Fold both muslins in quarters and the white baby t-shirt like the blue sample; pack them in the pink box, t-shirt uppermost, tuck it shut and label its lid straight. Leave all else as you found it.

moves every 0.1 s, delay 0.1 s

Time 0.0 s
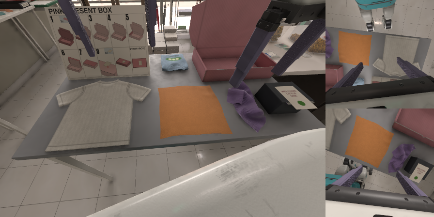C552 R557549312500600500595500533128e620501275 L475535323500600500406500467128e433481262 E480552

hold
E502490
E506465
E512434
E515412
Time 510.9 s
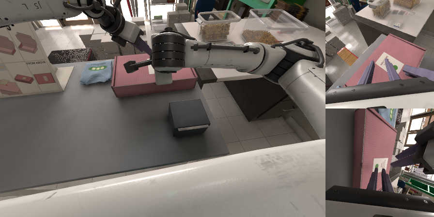C556 R493578358489569572491427568014e574544314 L479573377539577551580500439040e404513285 E490556

R497500510485500498500e493493502 L479491492499496501500
R497501511484499498500e489491503 L478491492500496501500
R498500512485499499500 L477492491500496500500
R497500511485500499500 L475493491499496500500
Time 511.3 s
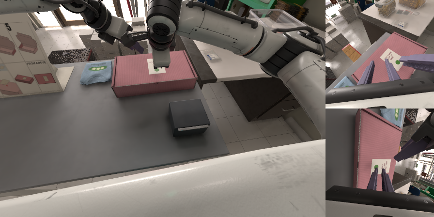C556 R492577362490584553489446583014e570540315 L470569373535577553583500445040e398510280 E490556

R497499511485500498500 L476491491500496500500e484490485
R497500511485499498500 L476492489500496500540
R498501512485499500500 L476492488500495500500
R498504511486499502500 L475493488499494500500
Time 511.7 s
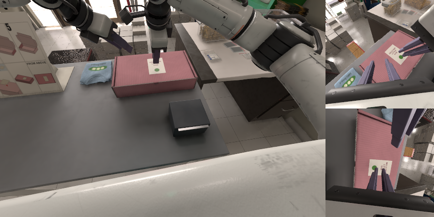C556 R491578367491595531487468594014e562537316 L459566368532577556587500451048e390507273 E490556

R497507511486499503500 L475492486499493500500
R497510511487499504500 L476492484500493501500
R497513510489499504500 L478493485500493501500
R498513509490500503500 L480494486499494500500
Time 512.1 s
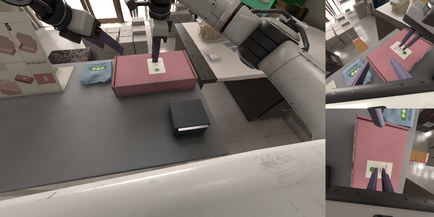C556 R489582372485598511486487598014e553537316 L448563362525577559592501460080e384505264 E490556

R499511508492500502500 L484495488499495500500
R499509506495500502500 L488496491500496500500
R499506504497500502500 L492498494
R500504502498500501500 L495499496500499500500
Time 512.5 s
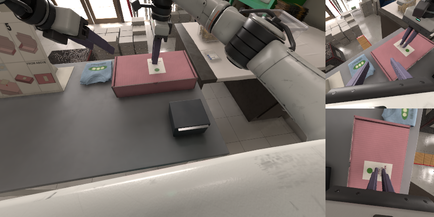C556 R489586374482598501486497599014e546536316 L442561358522577560594500466080e380504259 E490556

hold
hold
hold
hold
R500501500
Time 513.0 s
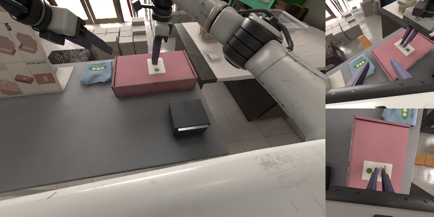C556 R489587374482598500486497599014e546536316 L442561357522577560594500466080e380504259 E490556

R500504500 L500500500
R500507500
R500508501
R500508501
